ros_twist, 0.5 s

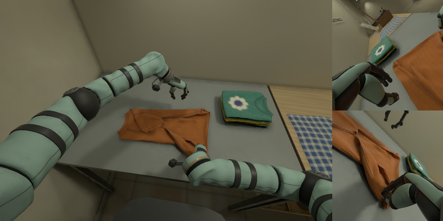R 351 -70 15, 0 0 -100, 95 -30 0, 0, tips 13 42 101, 19 45 105, 2 43 104. L 596 27 102, 0 0 -100, -21 98 0, 26, tips 13 -20 104, 18 -59 105, 3 -59 105. Base. Head 8 46. Camera 121 11 596, 62 10 -78, 14 -99 -1

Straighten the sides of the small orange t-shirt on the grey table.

right_twist: {linear: {x: 0.027, y: -0.014, z: 0.065}, angular: {x: 0.00, y: 0.01, z: 0.19}}
right_gripper: {position: 0.000}
right_thumb: {thumb_x: 0.000, thumb_y: 0.000, thumb_z: 0.000}
right_index: {index_x: 0.000, index_y: -0.003, index_z: -0.001}
right_middle: {middle_x: 0.000, middle_y: 0.000, middle_z: 0.000}
left_twist: {linear: {x: 0.000, y: 0.000, z: 0.000}, angular: {x: 0.00, y: 0.00, z: 0.00}}
left_gripper: {position: 0.025}
left_thumb: {thumb_x: 0.000, thumb_y: 0.000, thumb_z: 0.000}
left_index: {index_x: 0.000, index_y: 0.000, index_z: 0.000}
left_middle: {middle_x: 0.000, middle_y: 0.000, middle_z: 0.000}
cmd_vel: {linear: {x: 0.000, y: 0.000}, angular: {z: 0.000}}
head: {pan: 0.00, tilt: 0.00}
